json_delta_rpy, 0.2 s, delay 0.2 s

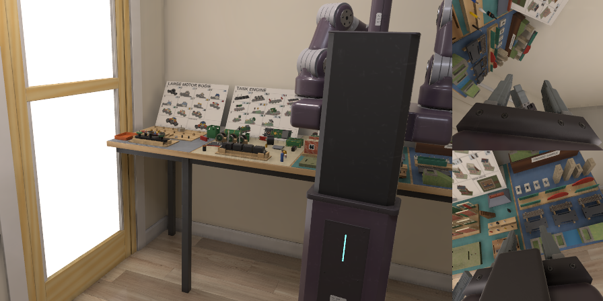R 472 -195 255, 65 0 -76, 0 -100 0, 50. L 410 -18 249, 86 -50 -7, 24 28 93, 60. Base. Camera -1275 -144 507, 87 42 -26, 44 -90 3

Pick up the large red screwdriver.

{"base": {"forward": 13.1, "left": 43.4, "turn_left": 0.3}}
